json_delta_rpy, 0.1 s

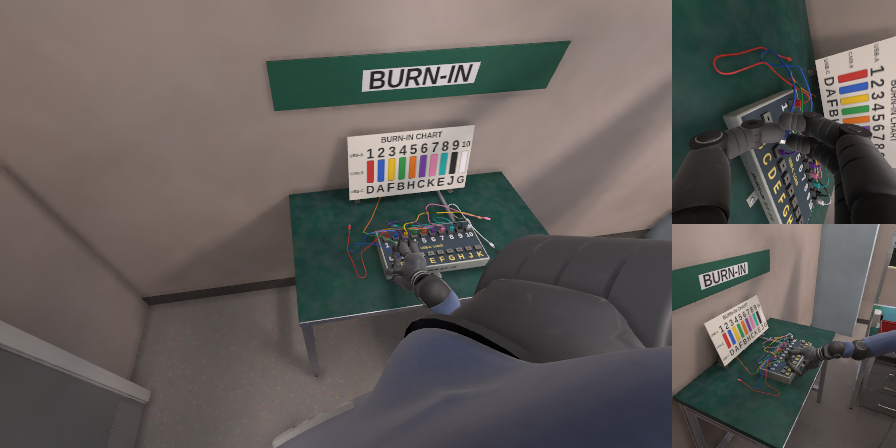R 458 -532 116, 75 -33 -58, 36 -53 77, 0, tips 0 -11 158, 15 3 158, -15 14 162. Base. Head -35 50. Camera 113 -52 952, 53 -36 -77, -57 -82 0

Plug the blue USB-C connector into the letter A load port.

{"arm": {"position": {"x": -0.8, "y": 0.7, "z": 2.1}, "rotation": {"roll": 6.6, "pitch": -6.1, "yaw": -2.8}}}
